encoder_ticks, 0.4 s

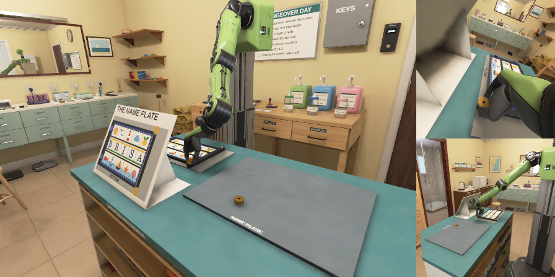R joints 31 34 22 -85 152, 334 -587 36, 5 -24 -97, -99 -11 -2, 12, tips 16 28 124, 15 65 124, 7 45 63, -10 43 56. Torso joints 933. Base. Camera 1005 -930 367, -80 51 -32, 54 84 -3
2402,2436,2304,1082,3779,12,16,28,124,15,65,124,7,45,63,-10,43,56,933,0,0,2048

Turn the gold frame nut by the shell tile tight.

2401,2436,2307,1080,3777,17,15,24,124,15,69,125,7,46,63,-10,42,56,933,0,0,2048
